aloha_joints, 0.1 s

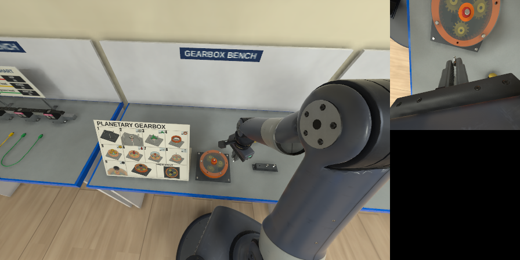R joints -31 30 107 0 42 65, 373 186 128, 1 0 -100, 55 83 1, 8. Torso joints 534. Base. Camera 5 191 751, 53 30 -80, 49 -87 0
[-0.536, 0.523, 1.876, -0.004, 0.734, 1.126, 0.07, 0.534, 0.000, 0.000, 0.000]

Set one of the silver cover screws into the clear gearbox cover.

[-0.589, 0.528, 1.874, -0.004, 0.731, 1.022, 0.00, 0.534, 0.000, 0.000, 0.000]
